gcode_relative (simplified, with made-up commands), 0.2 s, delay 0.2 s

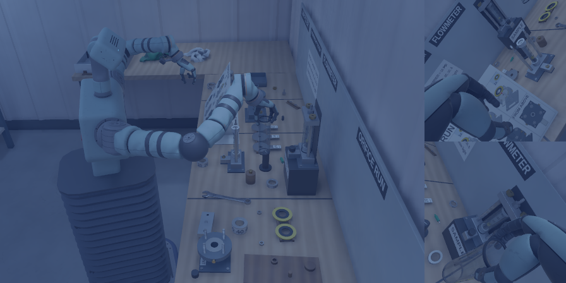R 594 -235 365, 0 0 -100, 99 15 0, 39, tips 13 12 105, 20 63 105, 5 65 105. L 403 281 318, 0 0 -100, -87 49 0, 17, tips 12 -19 104, 12 -59 105, 6 -37 62. Base. Camera 134 -1431 1148, 17 81 -56, 97 -24 -4

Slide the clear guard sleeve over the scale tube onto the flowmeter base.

T1 G91 G1 X0.3 Y0.0 Z-0.4 A0.0 B0.0 C0.0 S24.3
T2 G91 G1 X0.0 Y0.0 Z0.0 A0.0 B0.0 C0.0 S16.6
M100 (base) -3.9 56.4 -3.1
